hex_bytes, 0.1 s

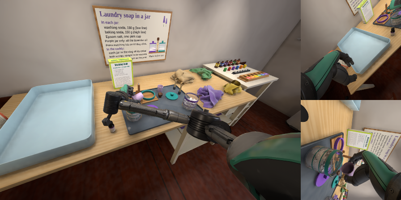R -63 362 449, 65 55 52, -62 0 78, 37, tips 16 19 125, 24 72 125, 7 71 125, -10 43 56, -22 42 51. L -491 213 75, 1 100 0, 15 0 -99, 33, tips 15 -23 124, 24 -70 125, 7 -70 126, -10 -40 66, -21 -39 60. Base. Head -24 33. Camera 505, 3 64 77, 100 -5 0

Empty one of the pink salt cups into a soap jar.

7D77FF81780599B7FBC4F800800800800800800800800800800800800800800800800800800800800800AAB800800800800800800800800800800800800800800800800800800800800
